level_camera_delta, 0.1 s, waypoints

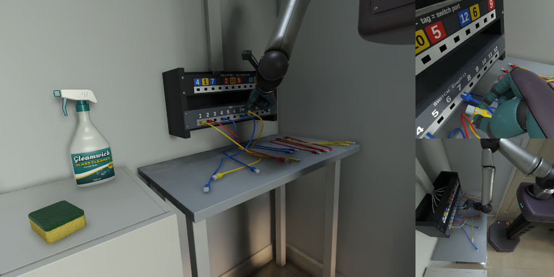R 147 69 819, -50 70 51, 67 -5 74, 2, tips 15 34 124, 16 58 126, 7 45 63, -10 43 56, -22 41 51. Base. Camera 1031, -2 20 98, 100 8 0

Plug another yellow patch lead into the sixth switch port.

R491505508495509494498t502512497i502488496m500499501r500500500l501499501 B500501500
